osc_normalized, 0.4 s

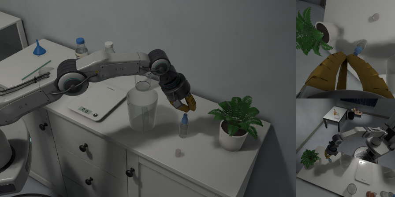R 762 -7 145, 52 -1 -86, -85 -5 -52, 1. Camera 407 -820 893, 18 76 -63, 97 -22 2

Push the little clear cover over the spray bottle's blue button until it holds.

[-0.098, -0.142, 0.001, -0.215, 0.030, 0.291, 0.33]
